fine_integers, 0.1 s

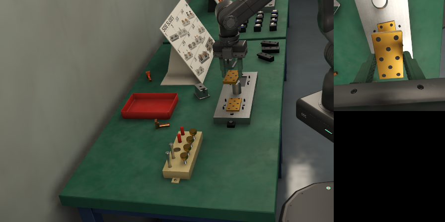R 378 -208 161, 0 0 -100, -72 69 0, 48. Base. Camera 1015 976 830, -26 -82 -51, -91 38 -15
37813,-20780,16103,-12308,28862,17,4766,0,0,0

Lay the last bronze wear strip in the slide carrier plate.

34074,-25786,15545,-12839,28681,49,3764,0,0,0
